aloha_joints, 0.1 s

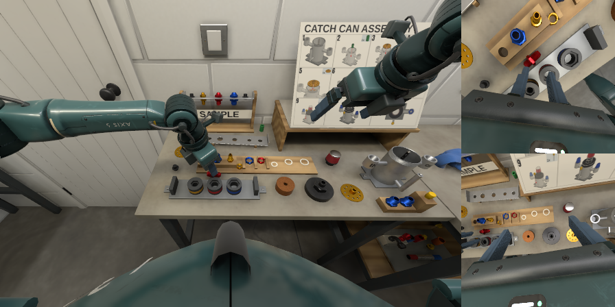R joints 105 66 -81 126 -96 88 54, 441 -249 260, 50 5 -87, 9 -100 0, 110. L joints 89 34 -96 110 -98 73 25, 435 63 79, 13 -17 -98, -80 -61 0, 34. Torso joints 402. Base. Head 0 46. Camera 110 0 472, 70 0 -72, 0 -100 0
[1.561, 0.589, -1.675, 1.925, -1.712, 1.269, 0.438, 0.31, 1.837, 1.159, -1.414, 2.191, -1.671, 1.528, 0.944, 1.00, 0.402, 0.000, 0.000, 0.000, 0.000, 0.798]

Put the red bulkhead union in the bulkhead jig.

[1.562, 0.531, -1.689, 1.780, -1.610, 1.332, 0.063, 0.31, 1.837, 1.159, -1.414, 2.191, -1.671, 1.528, 0.944, 1.00, 0.402, 0.000, 0.000, 0.000, -0.002, 0.797]
